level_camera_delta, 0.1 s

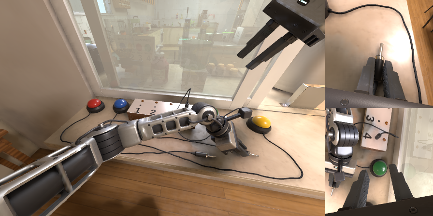R 219 81 293, -38 88 28, -18 -37 91, 34. L 279 353 193, 75 62 -23, -30 1 -95, 14. Base. Head -3 40. Camera 372, 0 64 77, 100 0 0

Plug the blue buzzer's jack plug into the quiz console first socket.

R500500500 L498493497502502501486 B500500500
